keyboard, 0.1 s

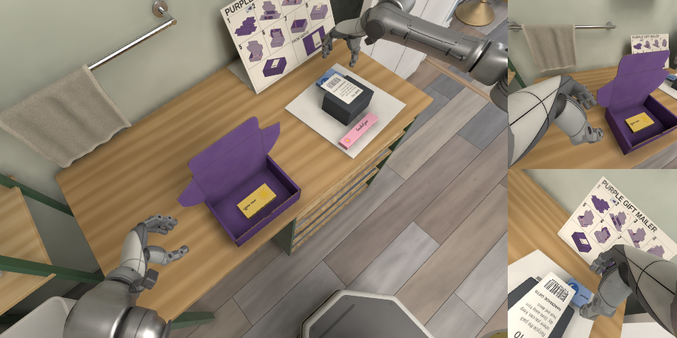R 213 690 731, -1 100 -1, -78 0 63, 75, tips 11 5 133, 25 96 136, 7 96 135, -11 97 131. L -230 623 148, 47 82 32, 57 0 -82, 49, tips 13 -18 134, 25 -83 135, 7 -84 135, -11 -85 132. Base. Camera 1627, -8 89 44, 100 9 0

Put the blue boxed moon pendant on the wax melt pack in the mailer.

R> d1 f14 w9 e1 x2
